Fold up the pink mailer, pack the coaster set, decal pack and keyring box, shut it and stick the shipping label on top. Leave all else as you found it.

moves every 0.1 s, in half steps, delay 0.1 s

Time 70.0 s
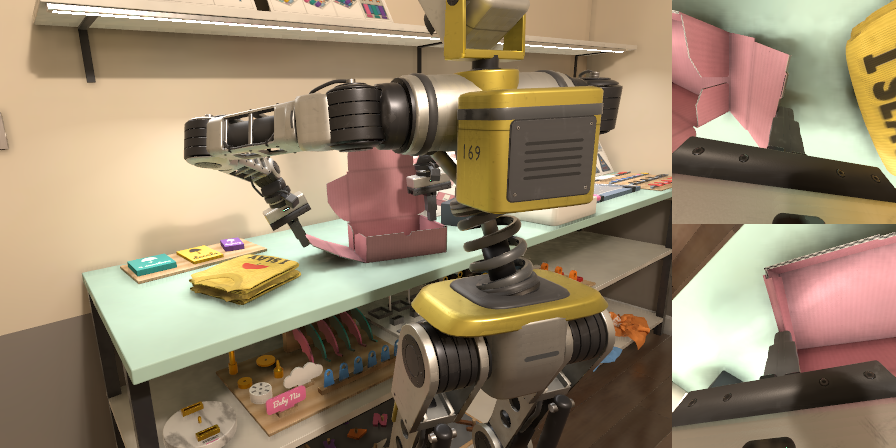C514 R562575563510599504404511474000e619495536 L475580539540591512413542476000e437508466

L537450513499500498520e505478513
L539460512
L545468514500500500534
L551476517
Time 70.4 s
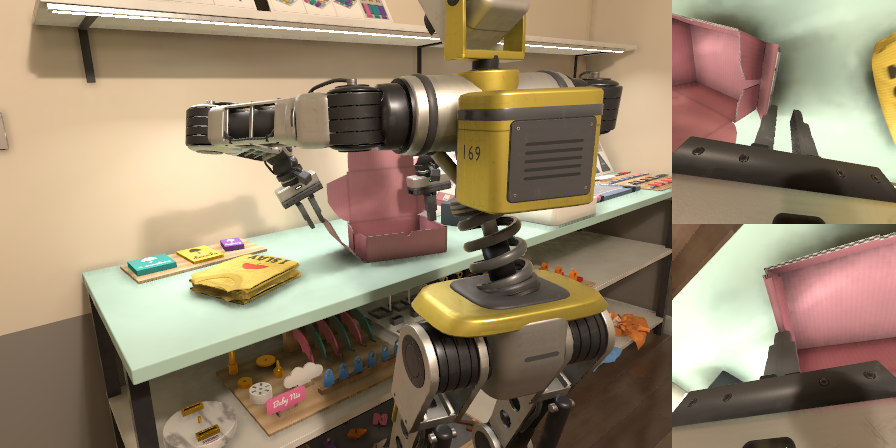C514 R562575563510599504404511474000e619495536 L484568542541591512413542475020e438503469

L551486517500500500520
L551494517
L550498515500500500510
L547506514
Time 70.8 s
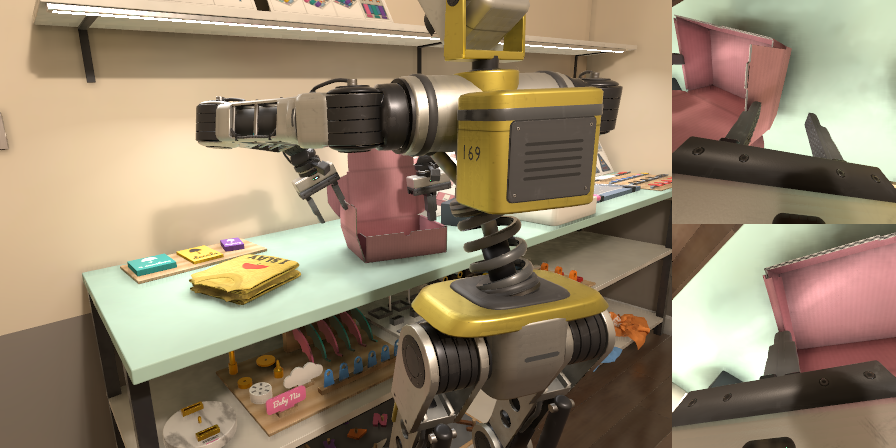C514 R562575563510599504404511474000e619495536 L495564545541591512413542476060e442502475

L546512515
L543520515e523502528
L539526512
L531528510498500505500
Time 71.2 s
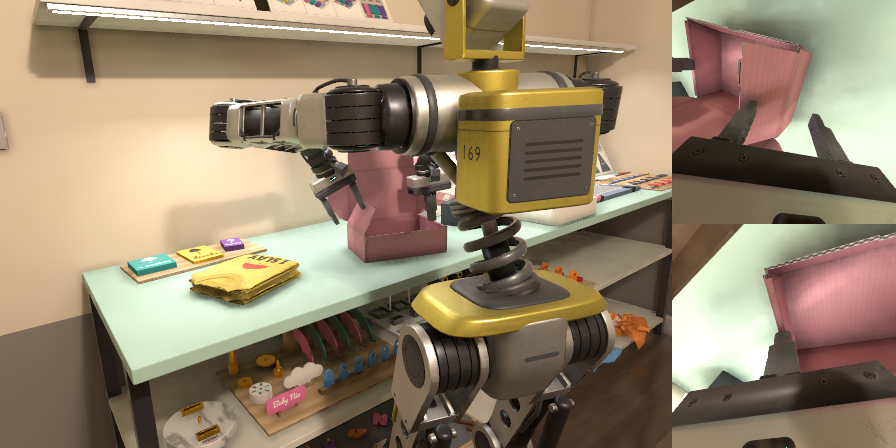C514 R562575563510599504404511474000e619495536 L505566548540591512413542475070e447502481

L524532509497500511500
L521540509495500515500
L520544507494500517491
L513538506495500519500
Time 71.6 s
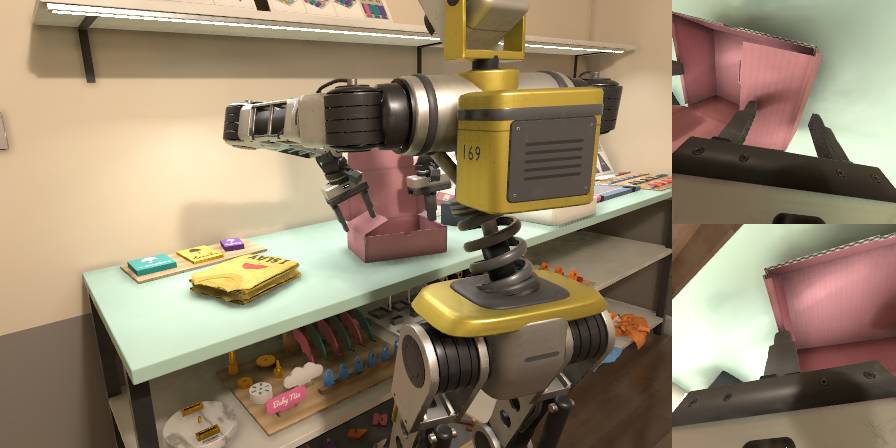C514 R562575563510599504404511474000e619495536 L511573549534594510410535475070e453503487

L506532503494500522495
R500516500 L501528502493500525500
L498528501492500526500
L496532500491500528500e546496529
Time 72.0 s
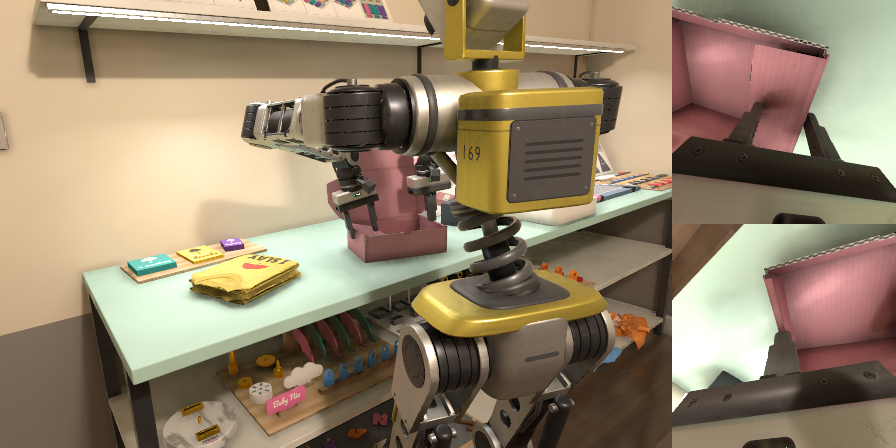C514 R562575563510599504404511474000e619495536 L513580550518598506406519473056e461503494

L496536500492500527493e548498528
L493532499495500516500
L490528499497500506492
L487524498
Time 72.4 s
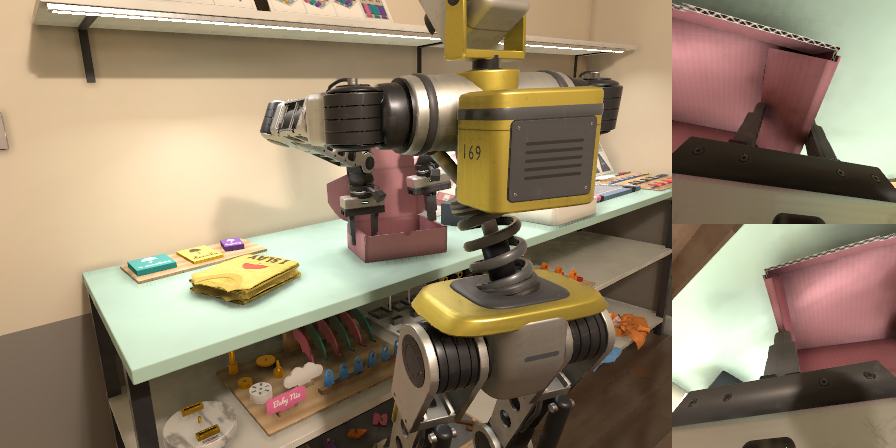C514 R562575563510599503404511474000e618495536 L512587550501600501404501473049e469503499

R502516499 L487520498500500500488
R500516500 L482512496
R502516499 L482506496
R500516500 L483506498
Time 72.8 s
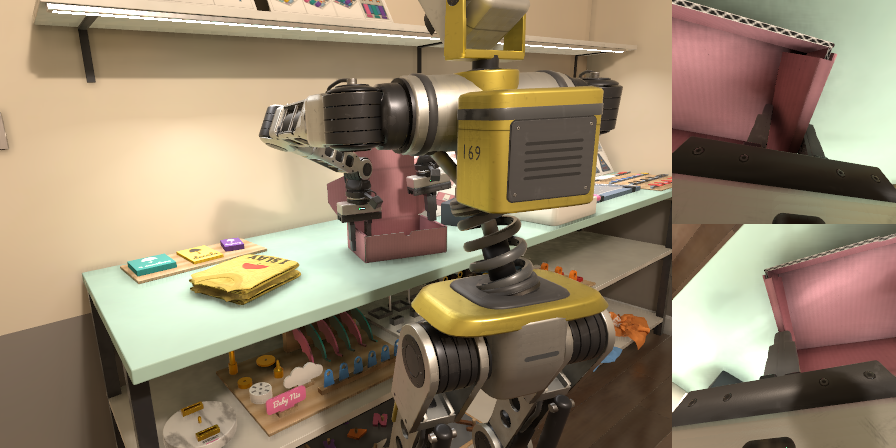C514 R562575563510599503404511474000e619495536 L510590549501600500404501473030e468505498

L487506498499500503470
hold
hold
R504516500 L501508502
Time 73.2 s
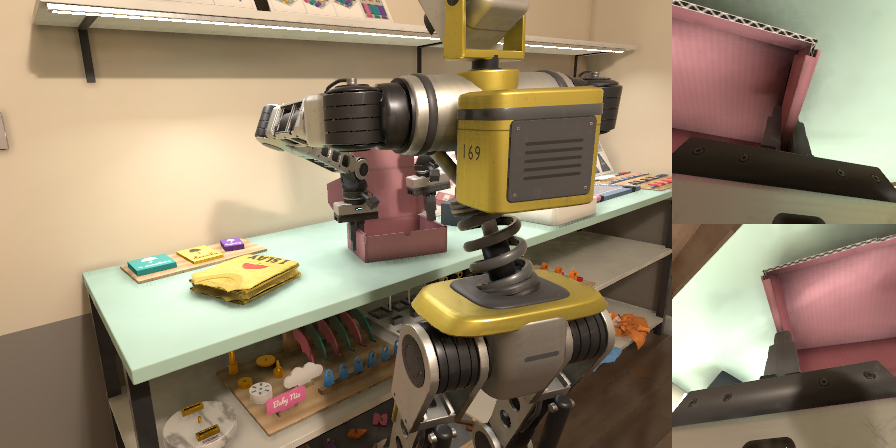C514 R561575563510599503404511473000e618495536 L508590548500600501404501473009e467505497

hold
hold
L501510502498500501507
L501512502
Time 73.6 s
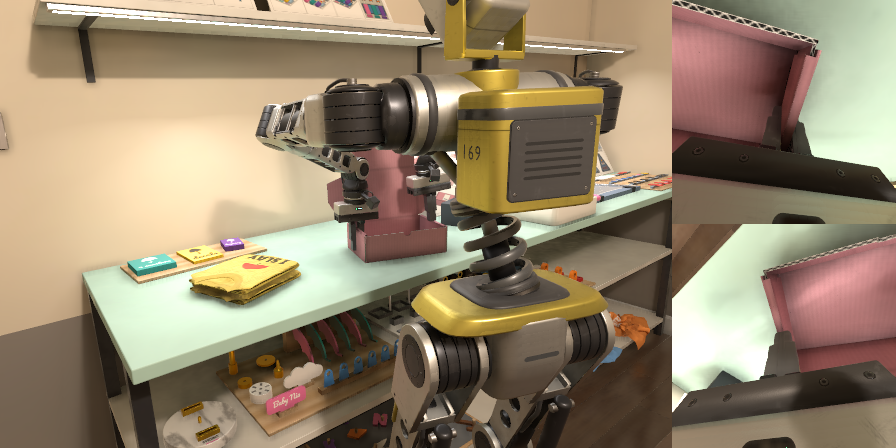C514 R561575563510599504404511473000e619495536 L508590548500600501404500473009e467505497

L501516502499500498500
L501520502
L501524502
L501526502
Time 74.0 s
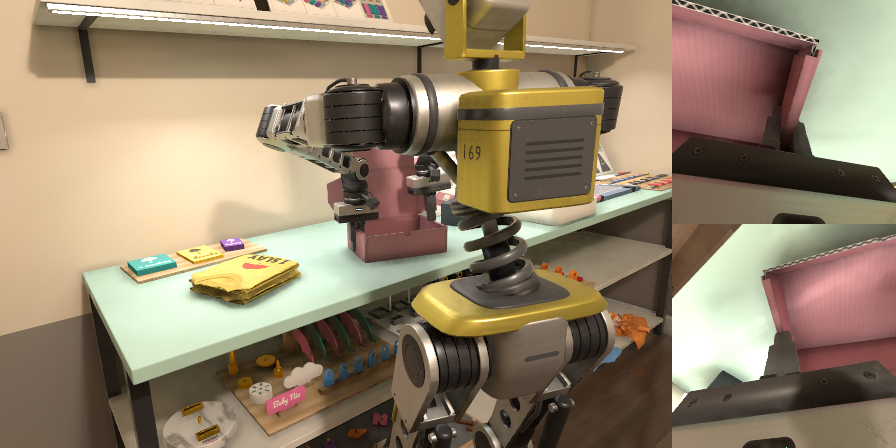C514 R561575563510599504404511473000e619495536 L508590548500600501404500473010e467505497

L501526502
L500522500497500499511
L500516500
L500504500
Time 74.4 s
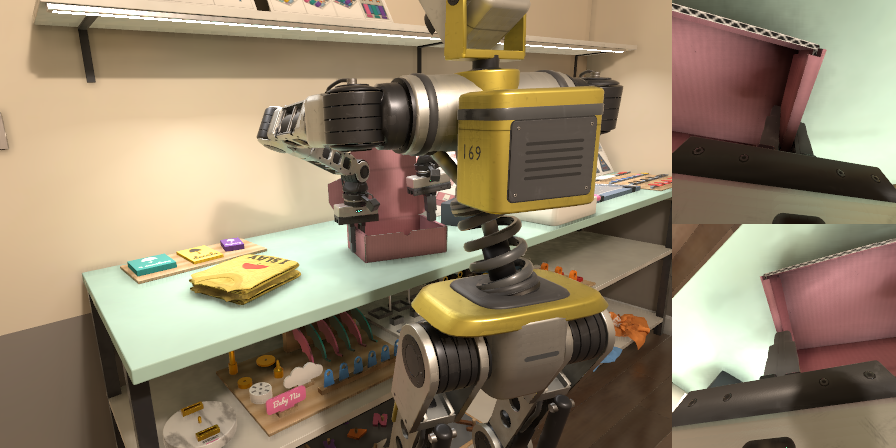C514 R561575563510599504404511473000e619495536 L508592548500600500404500473021e467506497

R503516501 L501452502
L501414502e483446494
L499404503e486440492
L501416502500500500500e492450493
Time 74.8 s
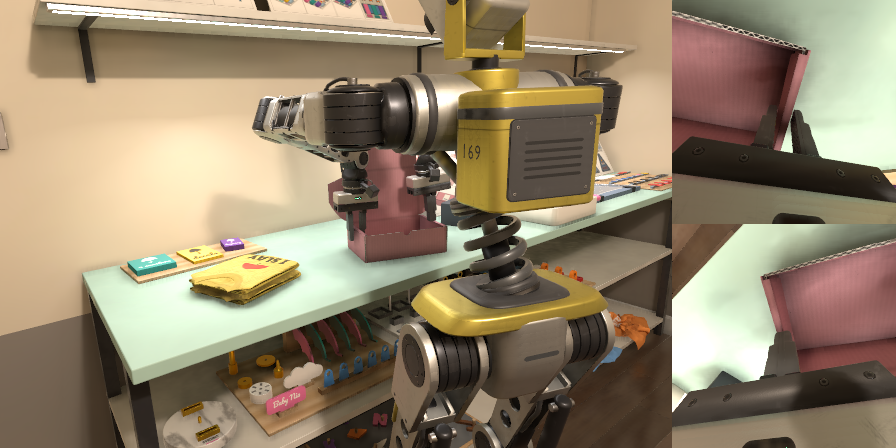C514 R561575563510599503404511473000e618495536 L508580548500600500404500473020e465501497

L501452502
L499484503
hold
L499502503500500500480
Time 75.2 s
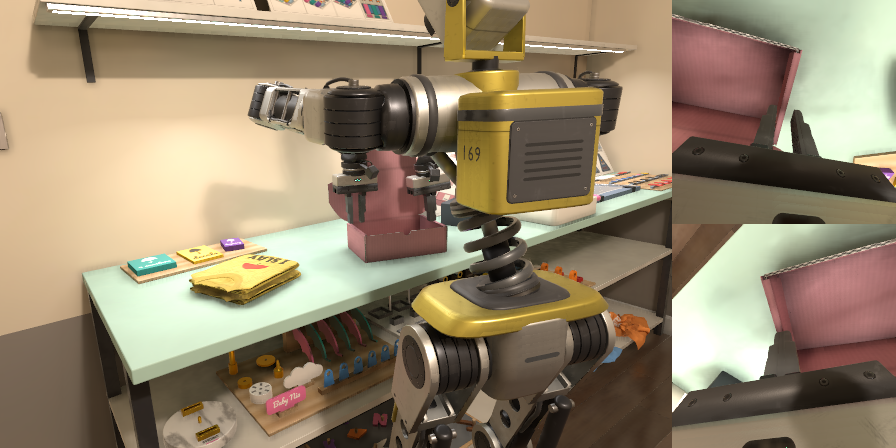C514 R561575563510599503404511473000e618495536 L508571548500600500404500473020e464494495

hold
R504516500 L501504502
hold
L501502502498500501500
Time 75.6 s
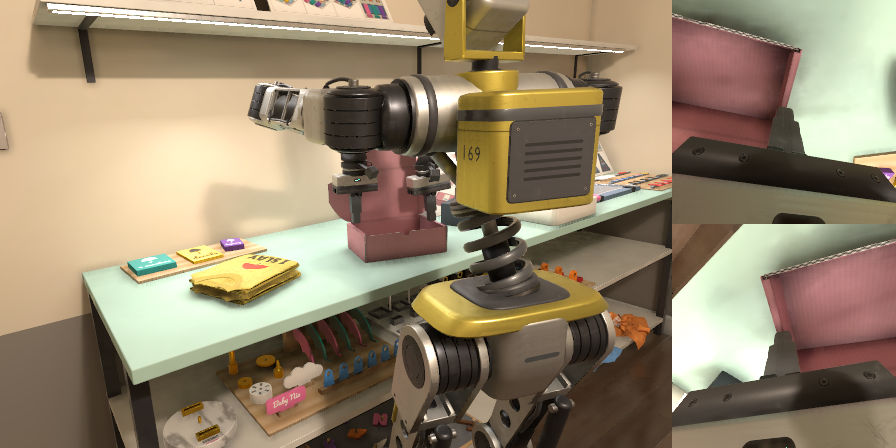C514 R561575563510599503404511473000e619495536 L508571548500600500404500473000e464494495

L501502502497500506500
L501506502497500511500
L499516503498500513500
L499526503497500511500
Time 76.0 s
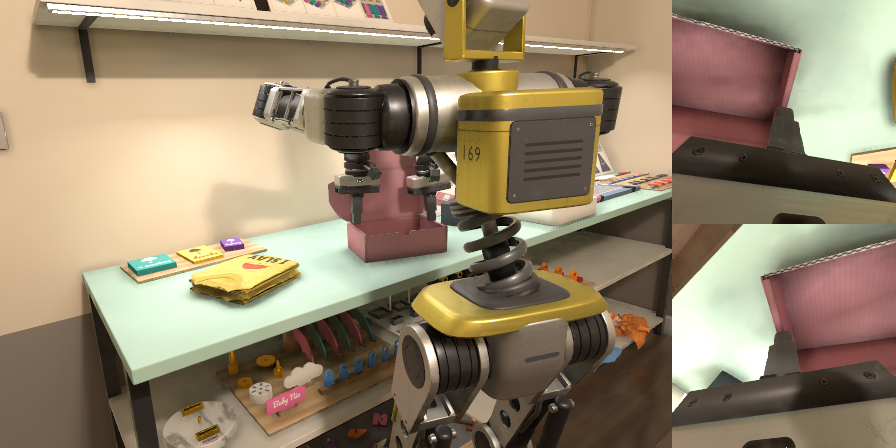C514 R561575563510599503404511473000e619495536 L508572548495600499404494473000e466494497

L501532502498500508500
L501530502
L498526501
hold
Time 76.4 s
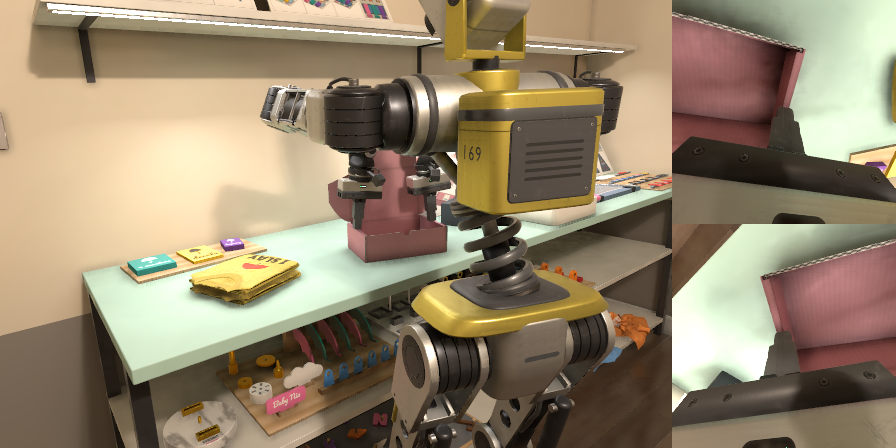C514 R561575563510599504404510474000e619495536 L508575549490599498404490473000e470496499

hold
hold
hold
R511472496497494499500 L487486494500498500510
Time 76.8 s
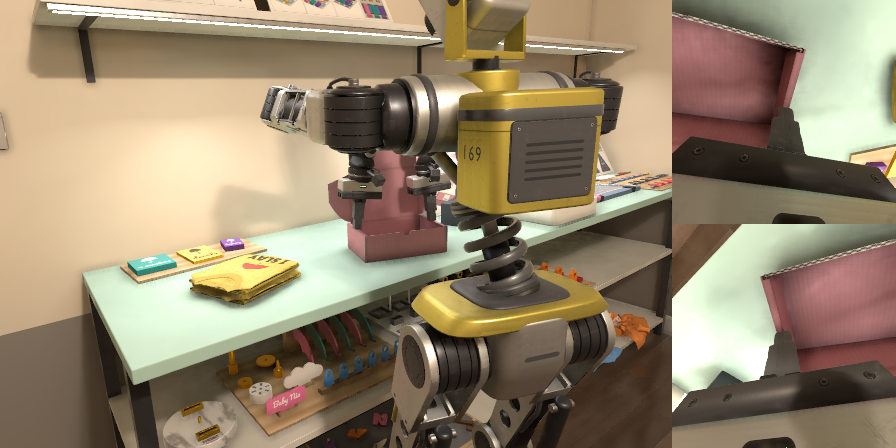C514 R561575563510599504404510474000e619495536 L508575549490599498404490473000e470496499

R520432486497486499510e534454490 L468452484500496500500
R534418471498470504500 L437450467504492500500
R550432451496452505510 L409476446505488502509e419470438
R558444449495446503500 L396494442505486502500e417478427
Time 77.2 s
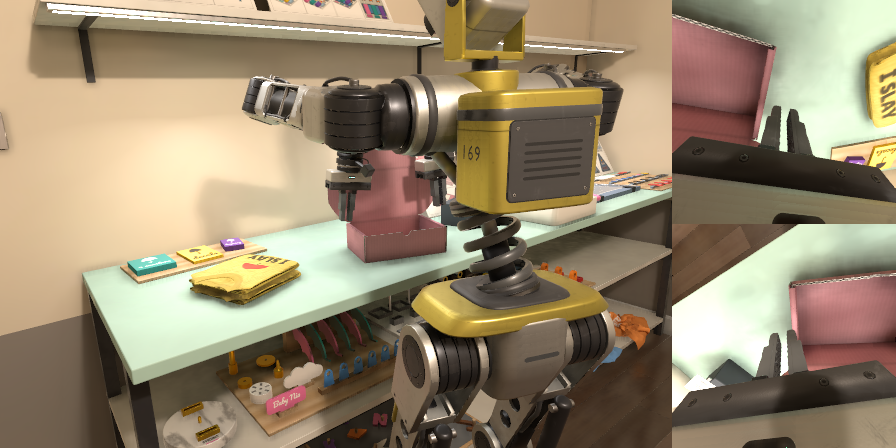C514 R568562558508600504410509457017e626488534 L498568543489599499406490468019e462491494

R560446448495446503508 L394496443505486502508e422484420
R561446445495444503500 L395496440505488502500
R562444444495444503508 L396496439505488502508
R563444446495444503500 L395496440505486504500
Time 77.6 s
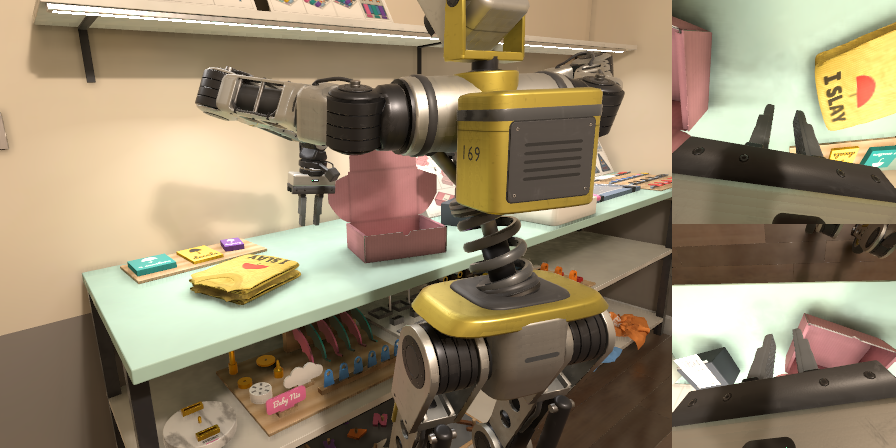C514 R581550546504600503436505424033e645484526 L474567530488599503410491458035e444488475

R563446446495444503508 L397496444505486504509
R563446446497446502500e569502440 L396496442505486502500e462510400
R556450450497450502500e561504442 L396496442505486502508
R535470469497468502500 L396496442506488503500e476532397
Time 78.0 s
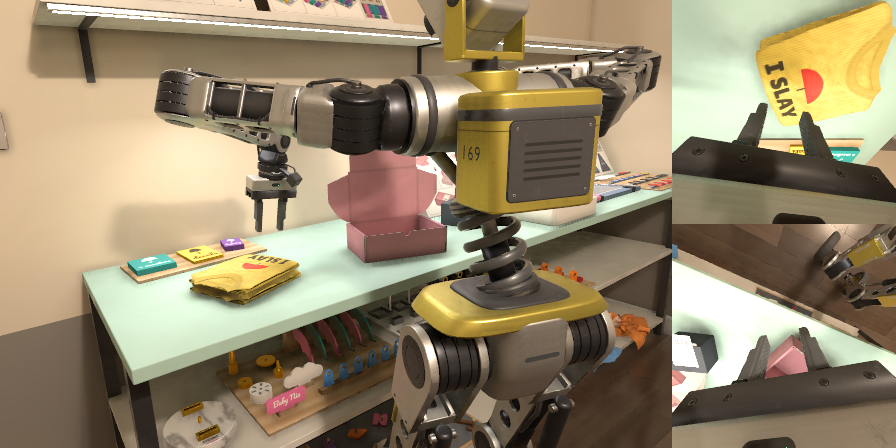C514 R595538534500600502472502404040e662484514 L451566517486599506415491449052e432490453

R513490490 L396498442505488504508
R500500500 L392498439504486502500
R498500501 L394496443505486502509
L396496442506486503500
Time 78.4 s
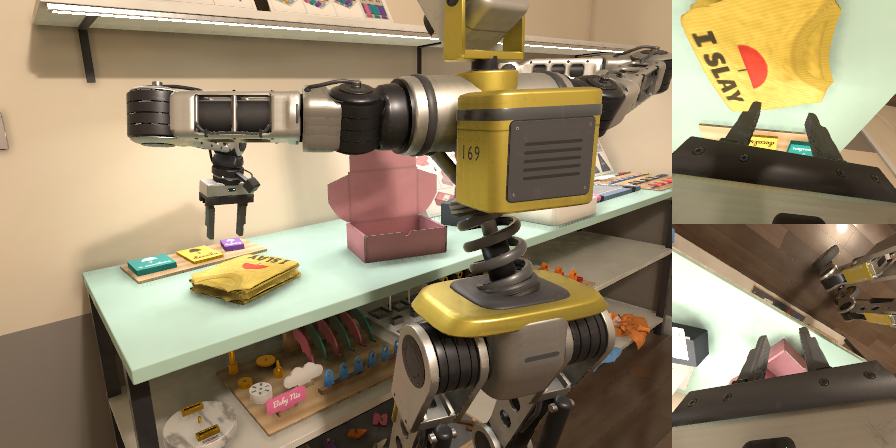C514 R598535532500600500481500402040e666485509 L427565504484598509420493440069e429497430

L396496442506486503508
L396496442506486503500
L396496442506486503508
L395496440505486502500
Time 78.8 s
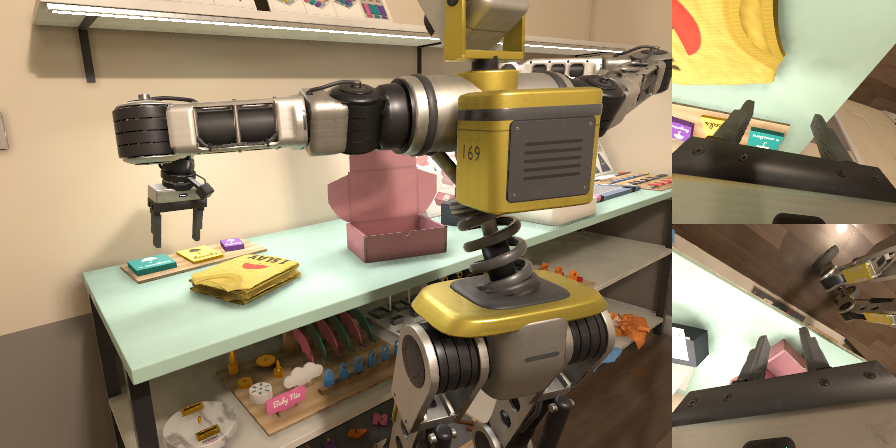C514 R598535532500600500481500402040e666485509 L404564490481597512427495431085e431502415

L395496440504486502508
L396496442505486504500
L394494443506486503509
L394496443506486503500
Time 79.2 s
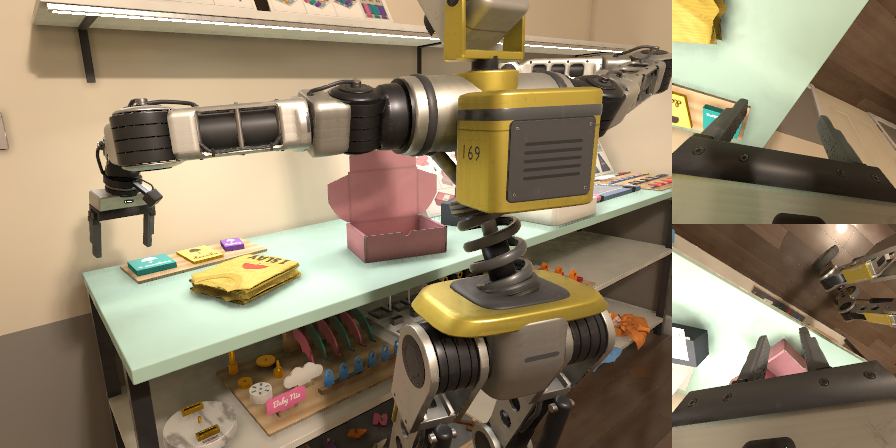C514 R598535532500600500481500402040e666485509 L380563477478597514435497424102e432503410

L397496444506488503508
L400496446506488503500
L406496448505488502500
L437496467504492502500
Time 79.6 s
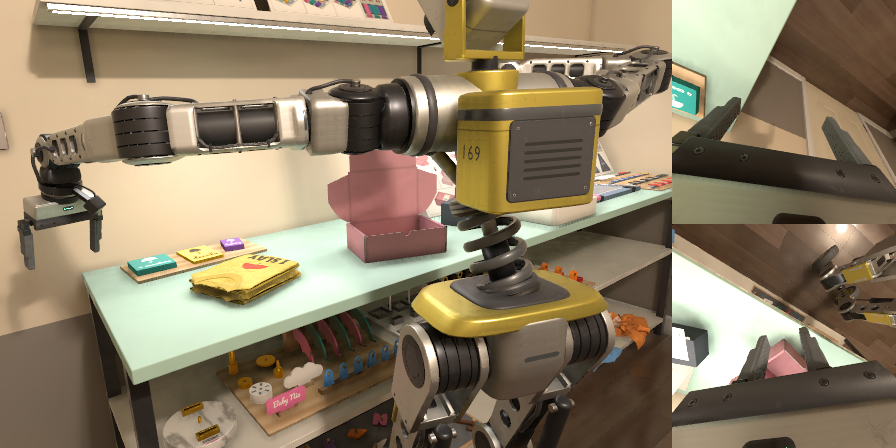C514 R598535532500600500481500402040e666485509 L358562464476596517443500418110e431502414

L476498491
hold
hold
hold
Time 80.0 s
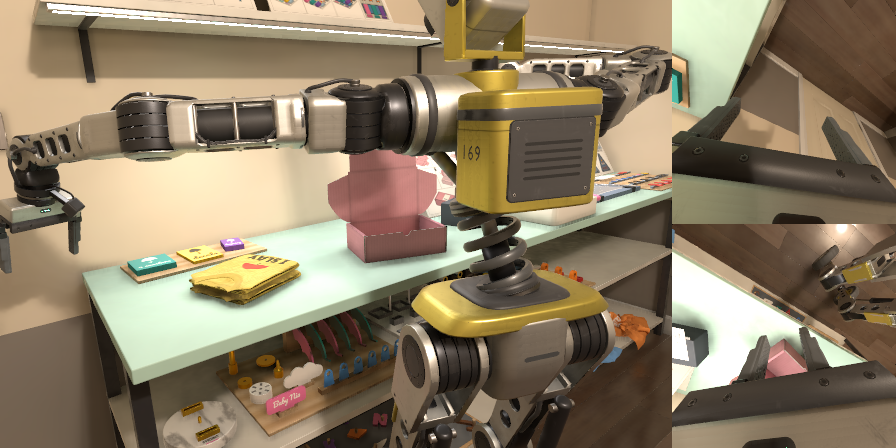C514 R598535532500600500481500402040e666485509 L352561461475595518445501417110e430501419

hold
hold
R501498497 L500498500
hold
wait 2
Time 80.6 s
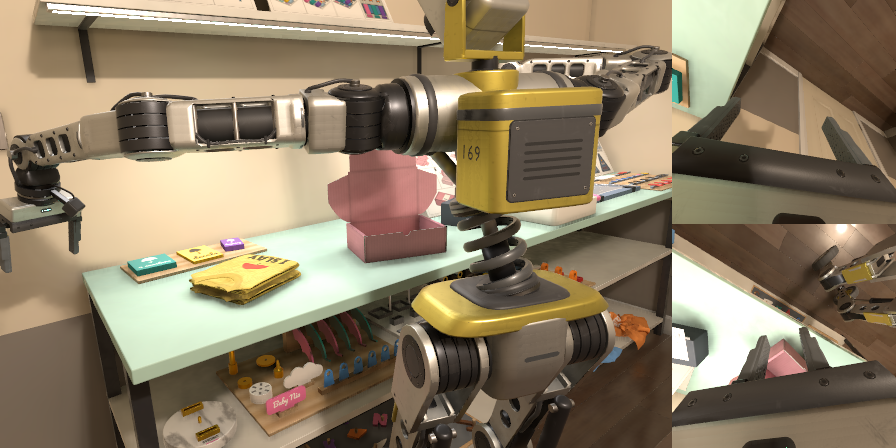C514 R598535531500600500481500402040e666485509 L352561461474595517445500417110e430501419

L499500498 B500500497
B501500486
R500502500500498500500 B502500470
R501502502 L503500505 B504500455
R503500501500500500500 L503500505 B505500443
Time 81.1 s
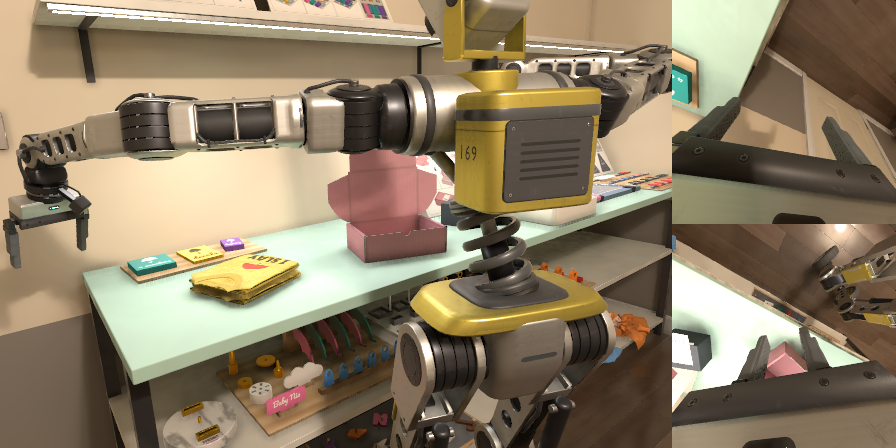C514 R602535530500600500477500403040e669485505 L353561471475595519441501419110e429501425

B505500437
L501500502 B504499436
L500500500 B504499441
B504500450
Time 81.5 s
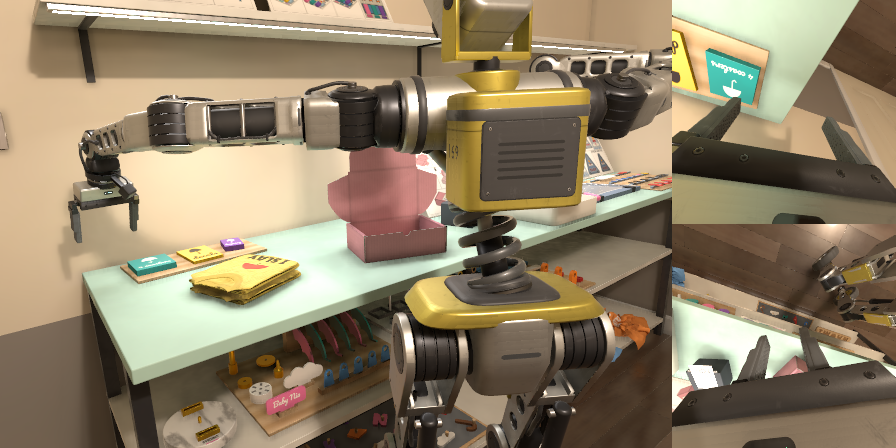C514 R619535523500600500459500409040e680485485 L364561511479595523427500432110e429501452

B503500464
R497500499 L498500497 B501500481
hold
R498500501 L497500495
